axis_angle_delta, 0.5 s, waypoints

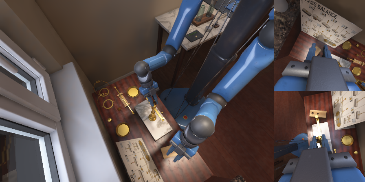R 526 94 328, -2 56 -83, 100 4 0, 18. L 604 369 375, 48 15 -86, 28 -96 -1, 27. Base. Camera 726 347 1054, -18 -45 -88, -87 48 -6

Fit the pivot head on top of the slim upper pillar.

right position: -0.1 0.3 -2.6; rotation: -0.73 0.67 -0.13 0.6; gripper: 0.0
left position: 0.1 0.0 -0.1; rotation: -0.28 0.96 0.01 0.1
base: 0.0 0.0 0.0
